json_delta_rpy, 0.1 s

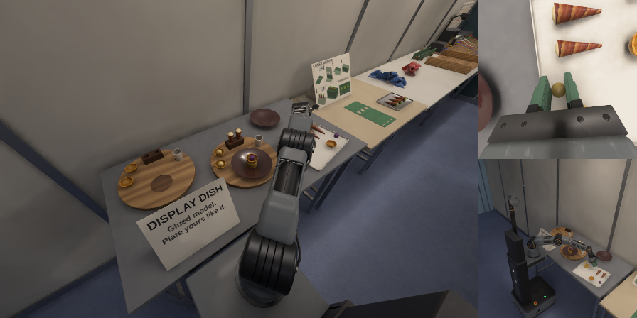R 449 -607 61, 12 -50 -86, -98 -22 0, 25. Base. Head -35 47. Camera 5 120 657, 56 -39 -73, -57 -82 0

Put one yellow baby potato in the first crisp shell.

{"arm": {"position": {"x": 4.2, "y": 20.3, "z": 8.7}, "rotation": {"roll": 0.1, "pitch": 0.1, "yaw": 1.6}, "grip": 0.25}}
